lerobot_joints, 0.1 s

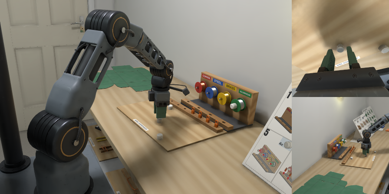R joints -29 32 96 0 53 -135, 483 237 851, 0 0 -100, -27 -96 0, 36. Torso joints 402. Base. Camera -4 -639 1314, 40 84 -37, 90 -43 2
{"j1.pos": -29.3, "j2.pos": 31.6, "j3.pos": 95.6, "j4.pos": -0.3, "j5.pos": 52.9, "j6.pos": -134.6, "grip.pos": 38, "t1.pos": 402.1, "forward.pos": 0.0, "left.pos": 0.0, "turn_left.pos": 0.0}

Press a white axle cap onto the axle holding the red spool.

{"j1.pos": -29.2, "j2.pos": 31.6, "j3.pos": 95.7, "j4.pos": 0.1, "j5.pos": 52.8, "j6.pos": -135.1, "grip.pos": 38, "t1.pos": 402.2, "forward.pos": 0.2, "left.pos": 0.0, "turn_left.pos": 0.0}
